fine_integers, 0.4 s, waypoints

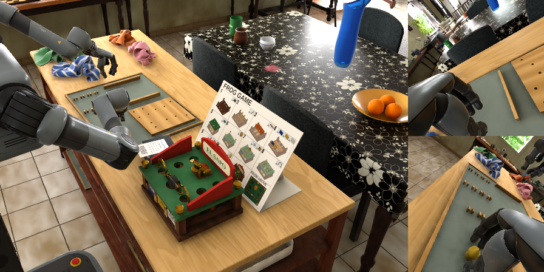R 459 181 35, 0 0 -100, 29 96 0, 32, tips 17 22 123, 26 72 125, 6 71 124, -13 40 66. L 540 391 175, 0 0 -100, -96 -26 0, 21, tips 17 -28 124, 25 -66 124, 6 -66 125, -13 -41 66. Base. Camera -54 -1170 983, 47 66 -58, 81 -58 -1
45907,18105,3478,4568,31050,27,3223,1702,2233,12337,2576,7151,12471,560,7062,12403,-1313,4045,6638,54007,39128,17512,-24929,19027,-15,2094,1672,-2814,12353,2520,-6553,12438,560,-6563,12481,-1314,-4058,6622,0,0,0

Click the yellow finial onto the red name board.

45930,18091,3147,4573,31039,37,2375,1703,2733,12337,2576,6651,12471,560,6662,12403,-1332,4027,6571,54007,39127,17509,-24930,19028,-16,2068,1684,-2771,12354,2558,-6492,12442,560,-6570,12478,-1325,-4056,6632,3,-1,-1
